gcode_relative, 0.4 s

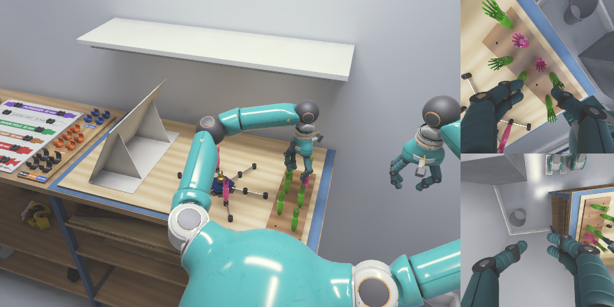R 359 -273 329, 16 1 -99, 0 100 1, 31, tips 0 -25 145, 12 24 147, -12 23 147. L 505 41 154, -1 2 -100, -64 -77 -1, 43, tips 0 31 146, 12 -30 147, -12 -30 147. Base. Camera -486 -124 975, 74 30 -60, 38 -92 0

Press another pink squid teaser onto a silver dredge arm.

T1 G91 G1 X0.0 Y0.0 Z0.0 A0.0 B0.0 C0.0 S30.9
T2 G91 G1 X19.1 Y-24.7 Z-13.3 A-0.2 B0.3 C-1.0 S43.5
